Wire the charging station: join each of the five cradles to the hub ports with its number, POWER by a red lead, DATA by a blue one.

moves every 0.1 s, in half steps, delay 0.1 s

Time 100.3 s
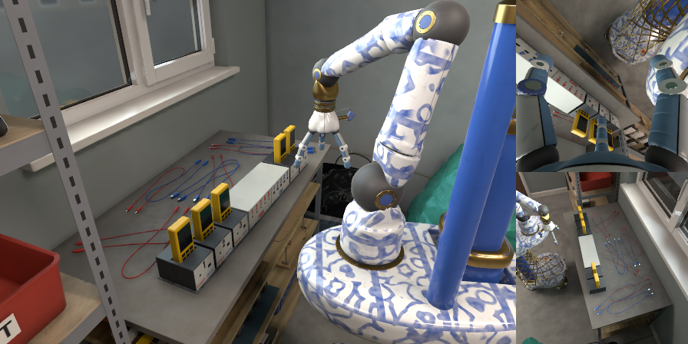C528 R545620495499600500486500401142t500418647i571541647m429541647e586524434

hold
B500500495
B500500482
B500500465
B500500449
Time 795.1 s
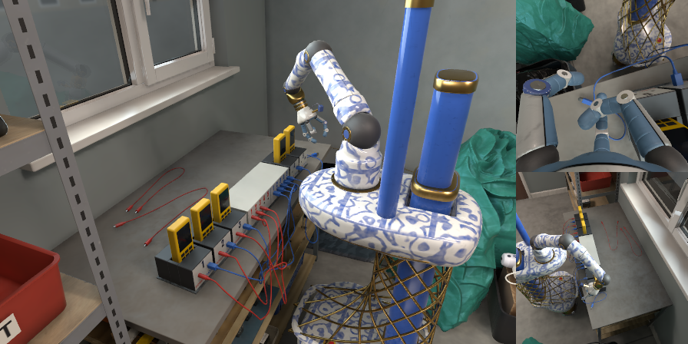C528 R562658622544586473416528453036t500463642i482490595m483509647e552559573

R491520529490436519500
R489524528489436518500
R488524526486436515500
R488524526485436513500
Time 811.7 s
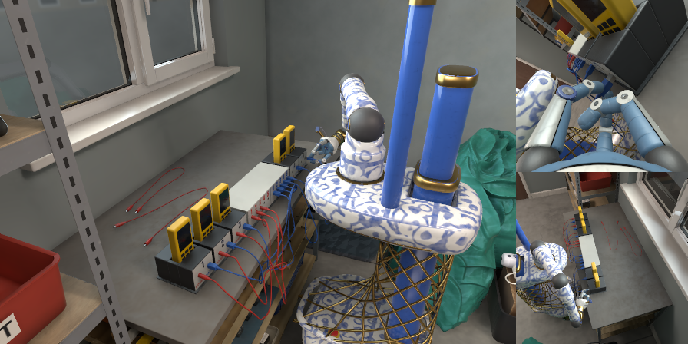C528 R555673608423520439502596530013t500495643i482490595m493515647e589595601

hold
hold
hold
hold
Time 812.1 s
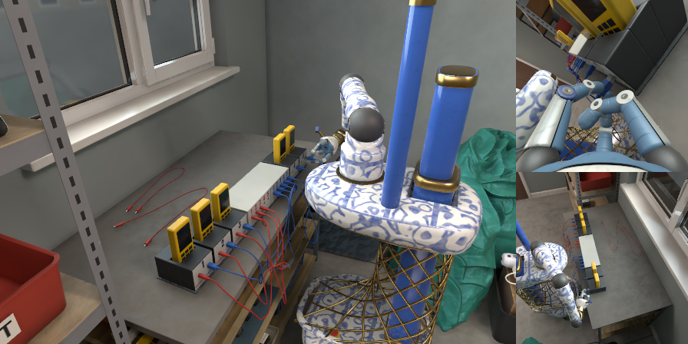C528 R555673608423520439502596530013t500495643i482490595m493515647e589595601

hold
hold
hold
R496502501503500503500
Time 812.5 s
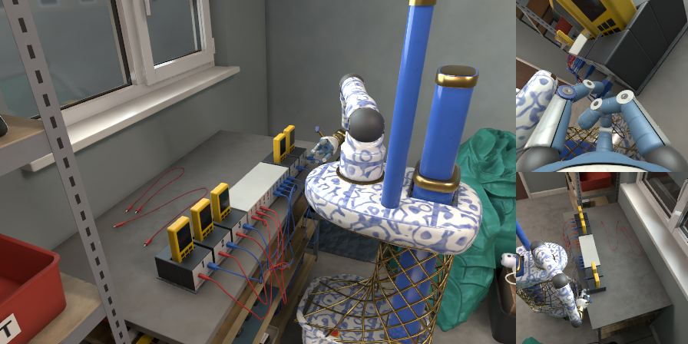C528 R555673608423520439502596530013t500495643i482490595m493515647e589595601

R491502502505498503500
R490502503505498503500
R490502503507500505500
R490502503507500505500
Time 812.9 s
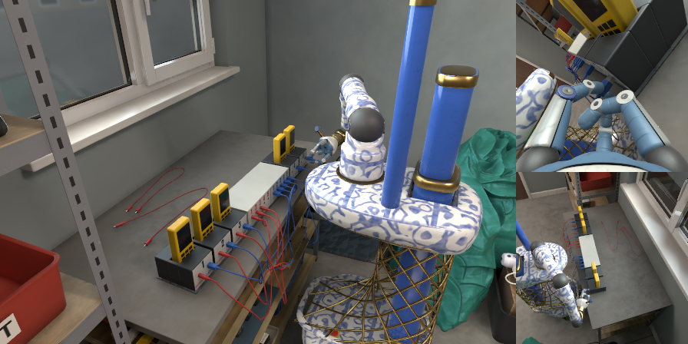C528 R554673609423520439499594533013t500495643i482490595m492515647e589595601

R490500503504500505500
R490500503503500503500
R490500503504500502500
hold
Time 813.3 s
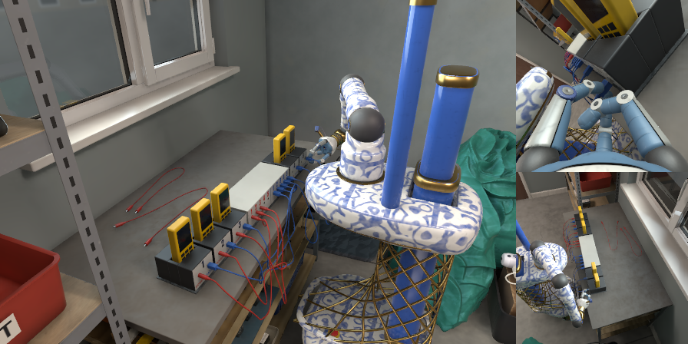C528 R553673609423520439497593536013t500495643i482490595m491515648e589595601

R490500501501500502500
hold
hold
hold
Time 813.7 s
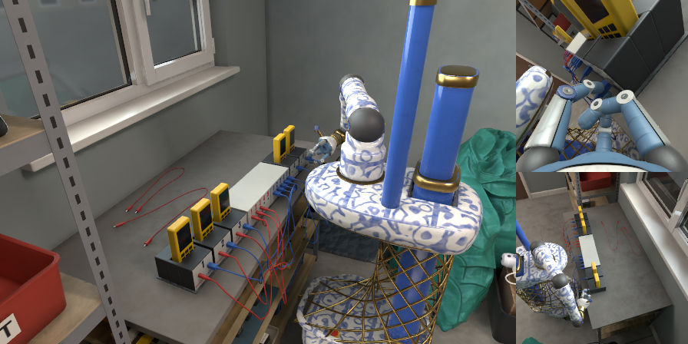C528 R553673609423521439496593536013t500495643i482490595m490515648e589595601

hold
R490500501509500498500
R489498502515500495500
R489498502510502497500
